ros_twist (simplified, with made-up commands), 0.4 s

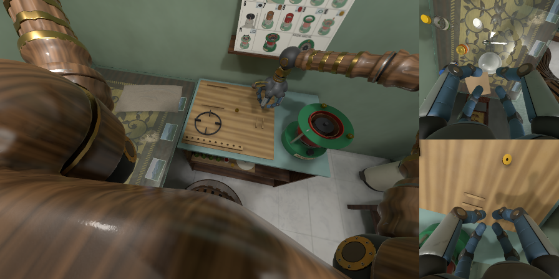R 718 -81 892, -1 0 -100, 95 -30 0, 27, tips 0 -23 179, 23 0 178, 0 23 179, -23 0 179. L -8 732 1211, 0 1 -100, 93 -37 0, 50, tips 0 35 179, 35 0 178, 0 -34 179, -35 0 179. Base. Camera 93 25 1553, 39 16 -91, 37 -93 0

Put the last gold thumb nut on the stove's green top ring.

right_twist: {linear: {x: -0.005, y: 0.041, z: -0.027}, angular: {x: 0.01, y: -0.02, z: 0.73}}
right_gripper: {position: 0.027}
right_thumb: {thumb_x: 0.000, thumb_y: 0.000, thumb_z: 0.000}
right_index: {index_x: 0.000, index_y: 0.000, index_z: 0.000}
right_middle: {middle_x: 0.000, middle_y: 0.000, middle_z: 0.000}
right_ring: {ring_x: 0.000, ring_y: 0.000, ring_z: 0.000}
left_twist: {linear: {x: 0.000, y: 0.000, z: 0.000}, angular: {x: 0.00, y: 0.00, z: 0.00}}
left_gripper: {position: 0.050}
left_thumb: {thumb_x: 0.000, thumb_y: 0.000, thumb_z: 0.000}
left_index: {index_x: 0.000, index_y: 0.000, index_z: 0.000}
left_middle: {middle_x: 0.000, middle_y: 0.000, middle_z: 0.000}
left_ring: {ring_x: 0.000, ring_y: 0.000, ring_z: 0.000}
cmd_vel: {linear: {x: 0.000, y: 0.000}, angular: {z: 0.000}}
